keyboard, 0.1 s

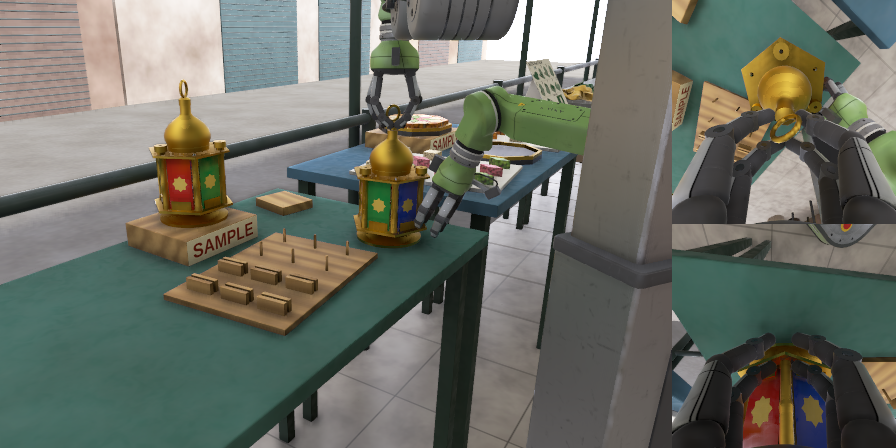R 193 380 1060, -33 93 17, -46 0 -89, 17, tips 19 -17 147, 18 17 146, -18 17 147, -18 -17 147. L 111 176 1083, 0 99 -12, 100 -1 -6, 20, tips 18 19 146, 18 -18 146, -18 -5 147, -18 9 146. Base. Camera 422, 0 34 94, 100 0 0

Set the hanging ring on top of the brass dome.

L> r1 z4 thumb 0 3 0 index 0 -3 0 middle 0 -4 0 ring 0 4 0
